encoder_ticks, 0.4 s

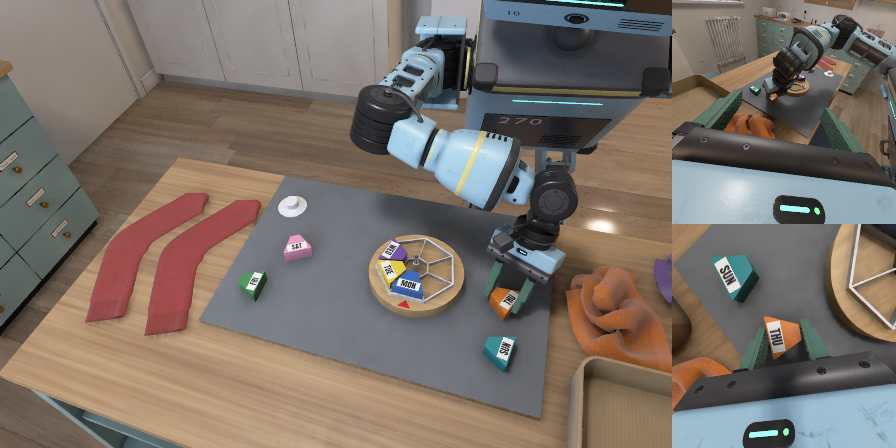R joints 140 18 -105 98 -101 87 112, 575 -83 840, 37 -22 -90, -52 -86 0, 44. L joints 72 55 6 137 -74 66 -7, 408 189 1072, 40 -88 -24, -91 -39 -12, 110. Torso joints 274. Base. Camera 1101 -201 1600, -64 -21 -74, -21 97 -9
3640,2247,856,3164,893,3039,3318,44,2864,2678,2115,3610,1211,2794,1965,110,274,0,0,2048

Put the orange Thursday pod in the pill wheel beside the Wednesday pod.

3649,2248,863,3163,902,3047,3312,36,2863,2678,2116,3610,1212,2794,1965,110,274,0,0,2048
